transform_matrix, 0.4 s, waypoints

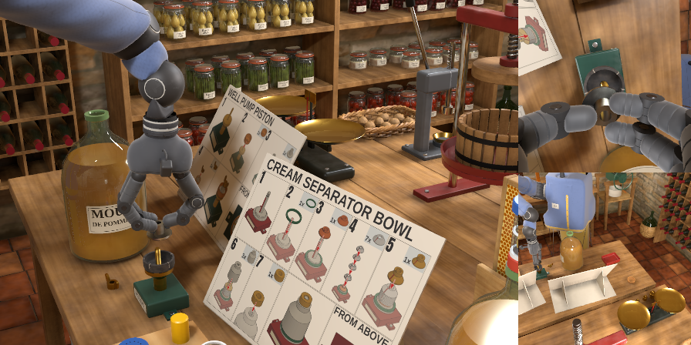R 702 10 152, -8 -3 -100, -93 -35 9, 9, tips 0 -19 158, 15 13 161, -15 11 160. Base. Camera 1078 -1100 729, -16 91 -38, 99 16 -2
matrix: 0.355 -0.931 -0.085 0.702 -0.935 -0.354 -0.028 0.010 -0.004 0.089 -0.996 0.152; gripper: 0.009; thumb: 0.000 -0.019 0.158; index: 0.015 0.013 0.161; middle: -0.015 0.011 0.160
base: 0.000 0.000 0.000

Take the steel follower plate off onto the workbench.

matrix: 0.101 -0.989 -0.111 0.710 -0.995 -0.100 -0.014 0.095 0.003 0.111 -0.994 0.126; gripper: 0.000; thumb: 0.000 -0.012 0.155; index: 0.015 0.007 0.157; middle: -0.015 0.005 0.157
